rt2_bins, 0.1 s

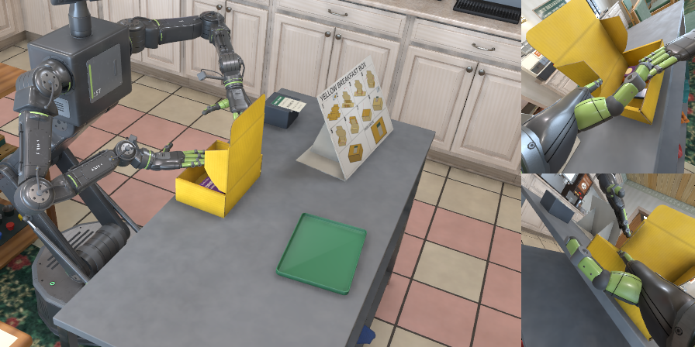R 403 -16 829, 42 31 -85, 67 52 53, 92, tips 116 43 47, 31 146 93, 4 153 102, -17 147 95, -34 131 74. L 477 165 931, 11 -13 -99, -71 69 -17, 90, tips 116 -43 46, 35 -142 99, 2 -154 101, -18 -147 96, -39 -123 85. Base. Camera 1172 -1337 1946, -30 76 -58, 90 42 8

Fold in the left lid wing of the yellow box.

0 128 128 128 128 128 128 20 128 128 128 126 129 127 128 128 128 128 127 129 125 125 131 133 118 129 128 128 141 8 128 128 128 126 127 127 129 127 126 128 128 128 128 128 128 128 128 128
